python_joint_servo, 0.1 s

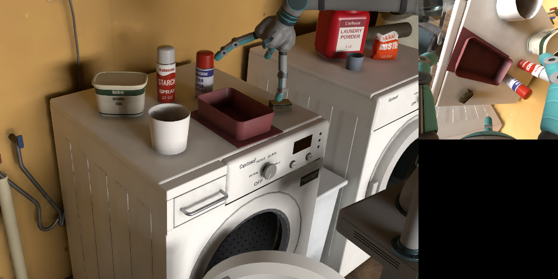R joints -38 -11 11 95 -6 61 37, 504 266 1199, 38 19 -91, 92 1 39, 184, tips 0 -120 170, 104 60 170, -104 60 170. Camera -539 1138 1711, 72 -50 -49, -55 -83 4
arm.servo_j([-0.671, -0.192, 0.186, 1.658, -0.100, 1.063, 0.649])
arm.gripper.move(0.184)
arm.move_thumb(0.000, -0.120, 0.170)
arm.move_index(0.104, 0.060, 0.170)
arm.move_middle(-0.104, 0.060, 0.170)

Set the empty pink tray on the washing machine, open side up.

arm.servo_j([-0.673, -0.202, 0.186, 1.666, -0.100, 1.068, 0.652])
arm.move_thumb(0.000, -0.121, 0.170)
